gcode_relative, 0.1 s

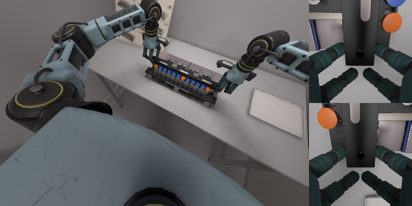R 527 -103 127, 0 0 -100, 100 0 0, 31, tips 19 -23 131, 19 24 131, -19 9 127, -19 -9 127. L 525 304 127, 0 0 -100, -100 -1 0, 31, tips 18 23 131, 19 -24 131, -19 -11 128, -19 11 128. Base. Camera 108 33 549, 37 23 -90, 52 -86 0

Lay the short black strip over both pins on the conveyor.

T1 G91 G1 X-0.2 Y0.0 Z-2.1 A0.0 B0.0 C0.0 S15.8
T1 M100 (thumb) -0.1 -1.0 0.0
T1 M100 (index) 0.0 1.0 0.0
T1 M100 (middle) 0.0 1.4 0.0
T1 M100 (ring) 0.0 -1.1 0.0
T2 G91 G1 X-0.4 Y-0.1 Z-3.0 A0.0 B0.0 C0.0 S15.8
T2 M100 (thumb) 0.0 -1.1 0.0
T2 M100 (index) 0.0 1.1 0.0
T2 M100 (middle) 0.0 1.2 -0.1
T2 M100 (ring) 0.0 -1.1 -0.1
